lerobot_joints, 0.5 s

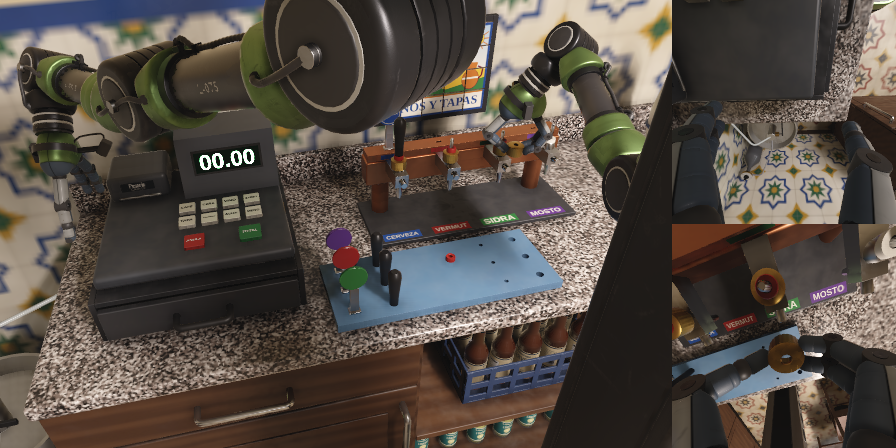R joints 9 23 89 40 -102 105, 619 -235 1107, 5 -3 -100, -22 -97 2, 25, tips 0 -21 129, 12 22 131, -12 21 131. L joints 35 63 24 -28 -116 -48, 580 627 1149, 0 0 -100, -99 12 0, 126, tips 0 75 145, 12 -74 147, -12 -74 147. Torso joints 825. Base. Camera -289 327 1687, 79 -15 -60, -21 -98 -4
{"right_j1.pos": 8.7, "right_j2.pos": 23.2, "right_j3.pos": 89.2, "right_j4.pos": 39.7, "right_j5.pos": -102.3, "right_j6.pos": 105.5, "right_grip.pos": 20, "right_thumb_x.pos": 0.0, "right_thumb_y.pos": -21.0, "right_thumb_z.pos": 128.6, "right_index_x.pos": 11.5, "right_index_y.pos": 21.6, "right_index_z.pos": 130.6, "right_middle_x.pos": -11.5, "right_middle_y.pos": 20.9, "right_middle_z.pos": 130.6, "left_j1.pos": 35.0, "left_j2.pos": 63.1, "left_j3.pos": 24.0, "left_j4.pos": -28.5, "left_j5.pos": -115.9, "left_j6.pos": -47.9, "left_grip.pos": 100, "left_thumb_x.pos": 0.0, "left_thumb_y.pos": 75.2, "left_thumb_z.pos": 145.4, "left_index_x.pos": 11.5, "left_index_y.pos": -74.1, "left_index_z.pos": 146.5, "left_middle_x.pos": -11.5, "left_middle_y.pos": -74.1, "left_middle_z.pos": 146.5, "t1.pos": 824.6, "forward.pos": 0.0, "left.pos": 0.0, "turn_left.pos": 0.0}

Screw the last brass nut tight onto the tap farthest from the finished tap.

{"right_j1.pos": 17.2, "right_j2.pos": 38.7, "right_j3.pos": 69.6, "right_j4.pos": 40.7, "right_j5.pos": -110.1, "right_j6.pos": 90.7, "right_grip.pos": 8, "right_thumb_x.pos": 0.0, "right_thumb_y.pos": -15.3, "right_thumb_z.pos": 126.4, "right_index_x.pos": 11.5, "right_index_y.pos": 16.3, "right_index_z.pos": 128.1, "right_middle_x.pos": -11.5, "right_middle_y.pos": 16.6, "right_middle_z.pos": 128.9, "left_j1.pos": 35.1, "left_j2.pos": 63.0, "left_j3.pos": 24.1, "left_j4.pos": -28.5, "left_j5.pos": -115.9, "left_j6.pos": -48.0, "left_grip.pos": 100, "left_thumb_x.pos": 0.0, "left_thumb_y.pos": 75.2, "left_thumb_z.pos": 145.4, "left_index_x.pos": 11.5, "left_index_y.pos": -74.1, "left_index_z.pos": 146.5, "left_middle_x.pos": -11.5, "left_middle_y.pos": -74.1, "left_middle_z.pos": 146.5, "t1.pos": 824.6, "forward.pos": 0.0, "left.pos": 0.0, "turn_left.pos": 0.0}
